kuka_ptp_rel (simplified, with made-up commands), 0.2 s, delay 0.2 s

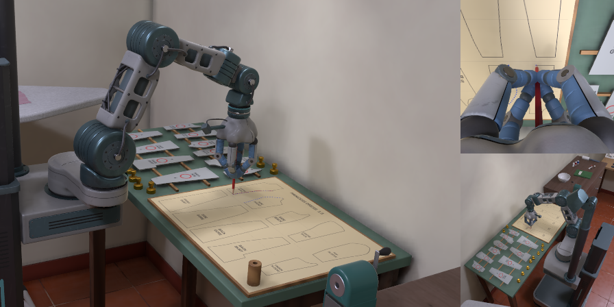R joints 85 -91 20 100 0 61 -38, 462 -125 67, 0 0 -100, 71 70 0, 1, tips 0 -10 156, 10 0 157, 0 10 156, -10 0 156. Torso joints 500. Base. Camera -473 -1566 770, 50 79 -35, 86 -51 7

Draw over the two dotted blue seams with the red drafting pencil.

PTP_REL {A1 0.01, A2 0.04, A3 0.01, A4 -0.02, A5 0.00, A6 0.01, A7 -0.06}
GRIP(0.0)
SET_thumb({thumb_x 0.0, thumb_y -1.1, thumb_z 1.2})
